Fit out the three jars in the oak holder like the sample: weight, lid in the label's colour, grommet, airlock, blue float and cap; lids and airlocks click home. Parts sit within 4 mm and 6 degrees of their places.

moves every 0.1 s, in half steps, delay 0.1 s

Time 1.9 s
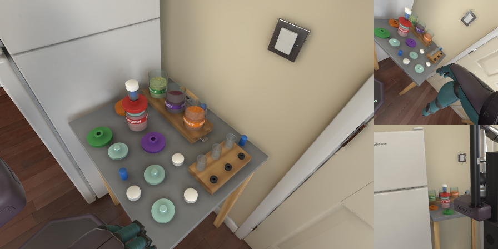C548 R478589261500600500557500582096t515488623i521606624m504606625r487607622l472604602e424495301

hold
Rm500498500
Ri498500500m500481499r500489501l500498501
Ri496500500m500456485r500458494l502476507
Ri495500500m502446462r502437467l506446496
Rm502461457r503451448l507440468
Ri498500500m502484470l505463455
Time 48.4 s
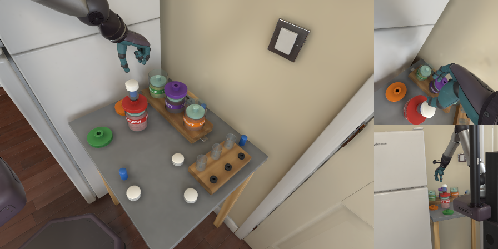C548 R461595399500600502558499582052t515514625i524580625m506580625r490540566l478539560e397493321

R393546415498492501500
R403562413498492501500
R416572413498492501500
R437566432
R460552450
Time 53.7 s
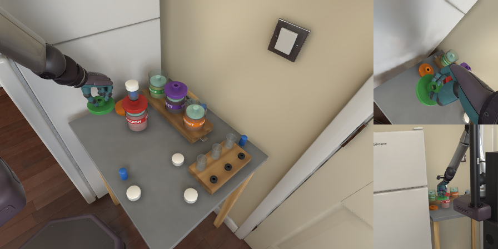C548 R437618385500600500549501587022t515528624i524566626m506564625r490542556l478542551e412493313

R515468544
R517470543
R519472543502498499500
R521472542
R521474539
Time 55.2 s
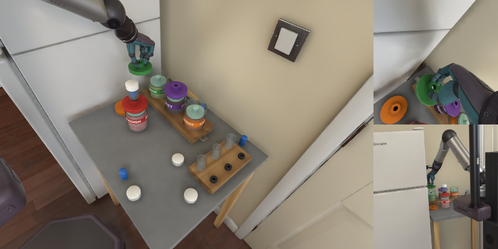C548 R471606425500600499548501587022t515528624i524566625m507564625r490543556l478542551e402510350

R577540537
R547536520m499485493
hold
hold
hold
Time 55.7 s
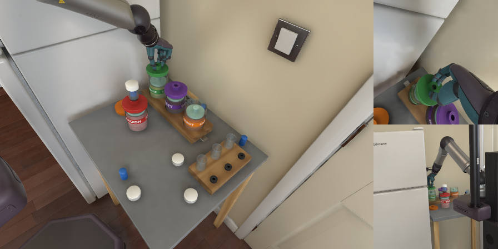C548 R481612430500600500549500587022t515528624i523566626m505564625r490543556l478542551e411517356

hold
hold
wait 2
R500508497502500499500
R501516494504500499500
R501524494t503534486
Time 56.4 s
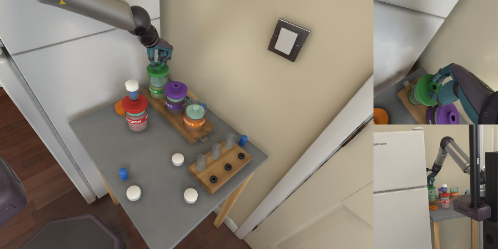C548 R482613430500600501548499587022t515528624i523566626m505564625r490543556l478542551e411517356

R502524496
R500524497
R499524498
R500528497e510514510
R500530497e510516510
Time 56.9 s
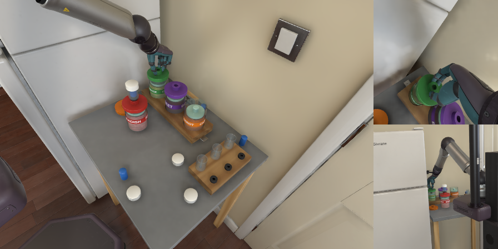C548 R482618430500600502549498587022t514528624i523566625m505564625r490543556l478542551e414519356

R500534497e513516510
R500542497e517518510
R500542497i499482494m500485493e516516508
R500540497e514514505
R500530497e510508503
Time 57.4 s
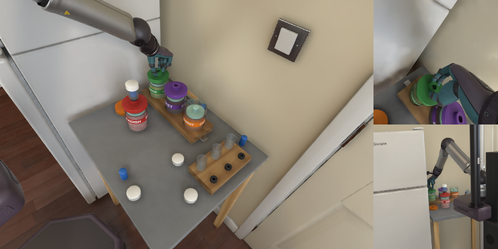C548 R482619430500600502549498587021t515528624i525566626m505563625r490543556l478542551e414520357

R499520498e504504499
R499510498
R499500498
R499498498
hold
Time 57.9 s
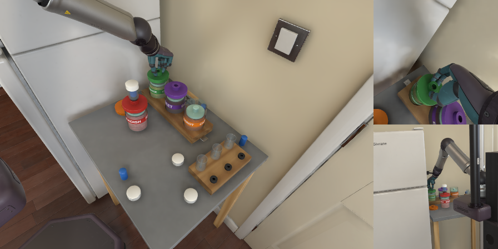C548 R482619430500600502549499587021t515528624i525566626m505563625r490543556l478542551e414520357

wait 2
Rt503526491i497486496m500488495
R499496498t501509498i499495499m500496499
Rt500499500i500501500m500501500
R498492497t500497500i500503500m500503500
R498476497t500496500i500505500m500505500
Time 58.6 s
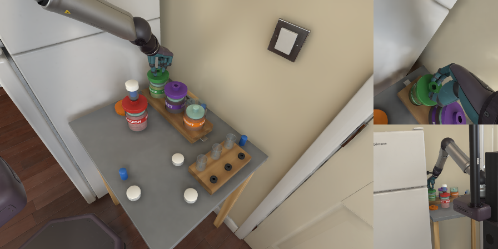C548 R482619430500600502549498587026t515526624i525568626m505565625r490543556l478542551e414519357

R492456493t500485499i500515499m500516499r500500503l501498502
R467446479t500487500i499512500m501516500r500499504l501497503
R438450464500502500500t500492500i499507500m501509500r500498507l501498506
R409476448r500499504
R393504440i500499500r500501503l500500503
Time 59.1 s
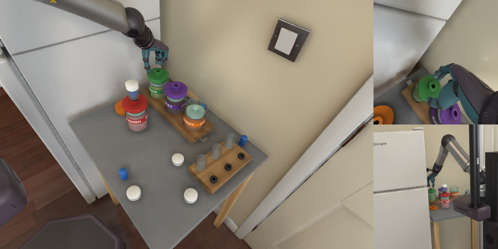C548 R474611426500600502549498587053t515513624i524581626m506581625r490541563l479539557e407511351

R389538438498502501500t500501500r500500502l500500502e460458460
R396560440497504500500r500500502l500500502e481470467
R414570451
R434570462r500499501
R452568469498502501500r500499501
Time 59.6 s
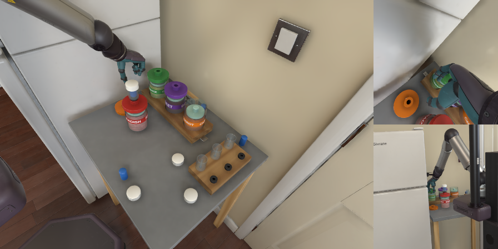C548 R455621416501600501551499586052t515513624i524580626m506581625r490541565l478539559e405505344

R461572471497502502500
R467582475e627532473
R471588481498502501500e628550485
R477582489e612556494
R485566496e584552503
